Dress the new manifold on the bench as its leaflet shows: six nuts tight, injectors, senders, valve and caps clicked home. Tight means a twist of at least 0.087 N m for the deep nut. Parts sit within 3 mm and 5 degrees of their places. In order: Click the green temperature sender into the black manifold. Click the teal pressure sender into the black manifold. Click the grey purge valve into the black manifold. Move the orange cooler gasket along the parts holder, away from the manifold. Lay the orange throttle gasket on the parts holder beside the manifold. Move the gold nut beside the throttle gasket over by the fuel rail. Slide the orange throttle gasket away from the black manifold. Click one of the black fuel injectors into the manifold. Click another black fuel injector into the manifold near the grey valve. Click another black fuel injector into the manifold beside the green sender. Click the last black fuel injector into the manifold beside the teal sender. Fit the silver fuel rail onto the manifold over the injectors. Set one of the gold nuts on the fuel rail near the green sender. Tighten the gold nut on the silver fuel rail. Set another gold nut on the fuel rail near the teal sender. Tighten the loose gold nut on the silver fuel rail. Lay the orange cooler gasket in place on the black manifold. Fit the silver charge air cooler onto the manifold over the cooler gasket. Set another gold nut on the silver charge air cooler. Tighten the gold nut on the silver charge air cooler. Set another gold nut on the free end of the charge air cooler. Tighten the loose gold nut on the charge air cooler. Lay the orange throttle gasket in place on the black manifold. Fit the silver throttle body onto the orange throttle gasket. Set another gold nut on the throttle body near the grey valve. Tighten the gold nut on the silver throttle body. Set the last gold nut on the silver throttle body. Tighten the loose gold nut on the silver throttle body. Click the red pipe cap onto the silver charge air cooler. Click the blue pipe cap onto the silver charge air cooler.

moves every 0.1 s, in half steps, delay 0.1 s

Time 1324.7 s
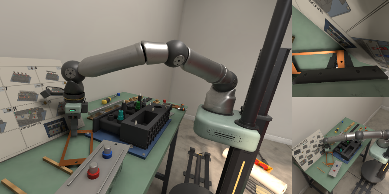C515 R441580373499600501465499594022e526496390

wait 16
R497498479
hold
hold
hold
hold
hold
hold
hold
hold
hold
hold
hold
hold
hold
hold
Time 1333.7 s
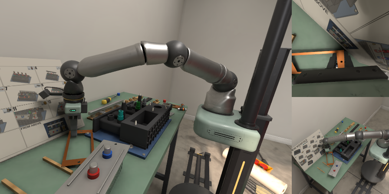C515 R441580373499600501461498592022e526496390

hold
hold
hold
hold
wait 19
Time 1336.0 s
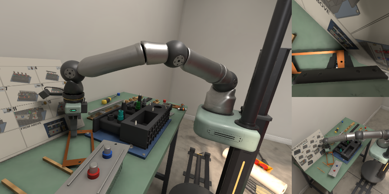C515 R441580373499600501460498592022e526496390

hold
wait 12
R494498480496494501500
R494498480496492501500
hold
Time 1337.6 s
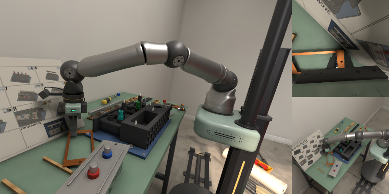C515 R441580372499600501459499591022e526496391

hold
hold
hold
hold
hold
hold
R494498482
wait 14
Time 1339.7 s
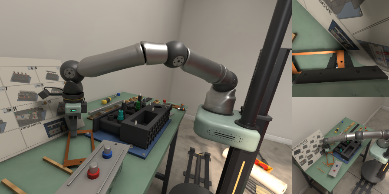C515 R441580372499600501458499591022e526497391

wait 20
R496498483496494501500
R494498482496492501500
hold
R494498482495492503500
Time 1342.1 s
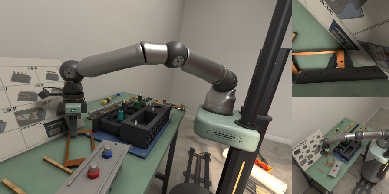C515 R441580372500600501457499590022e526497391

hold
hold
hold
hold
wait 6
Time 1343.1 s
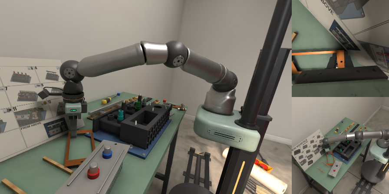C515 R441580372499600501456499590022e526496391

hold
hold
hold
hold
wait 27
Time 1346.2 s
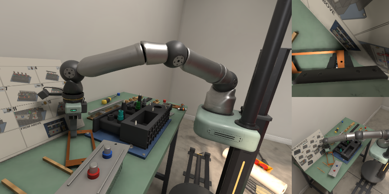C515 R440580372499600501455499589022e526496391

hold
R496500483498494501500
R496500483498492501500
hold
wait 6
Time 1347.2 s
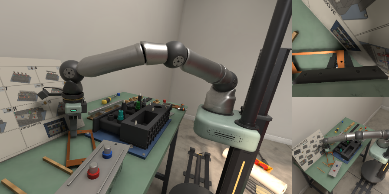C515 R441580372499600501454499589022e526497391

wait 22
R495500485
hold
hold
hold
hold
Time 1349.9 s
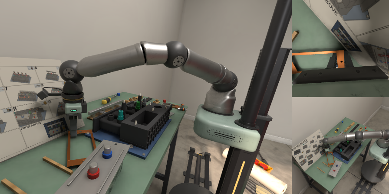C515 R440580372499600501453499588022e526497391

hold
hold
hold
hold
hold
R495500485
hold
hold
R496500483496494501500
R496500481496492501500
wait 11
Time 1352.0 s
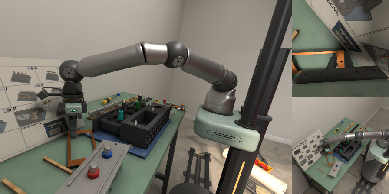C515 R440579371499600501451499587022e526497391

hold
hold
hold
hold
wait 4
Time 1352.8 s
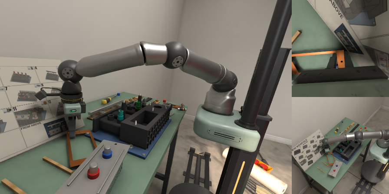C515 R440579370499600500449499586022e525497391

hold
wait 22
R501490496
R503482497499504498500
R506478491503512495500
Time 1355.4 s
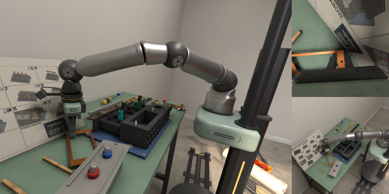C515 R440578370499600500449500586022e526497391

R508486485506524491500
R516494467504540493500
R522496452500554498500
R524498442500562500500
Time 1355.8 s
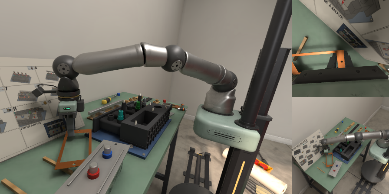C515 R443576365504600502471499596022e525500390

R524500442500564500500
R524502442499564498500
R523500444498562500500
R519510455500548500500
